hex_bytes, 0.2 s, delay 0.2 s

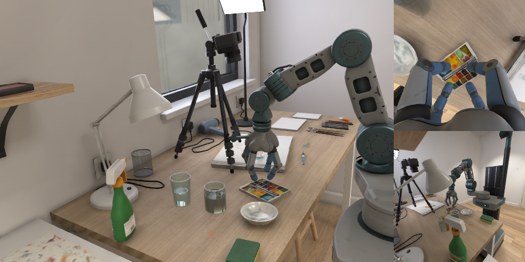R 188 497 1046, -1 100 8, 69 -5 72, 54, tips 0 -38 158, 37 0 159, 0 35 159, -34 0 158. Camera 578, -2 30 95, 100 7 0

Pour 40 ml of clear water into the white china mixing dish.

8EA73672B7B38B467C607800800800800800800800800800800800800
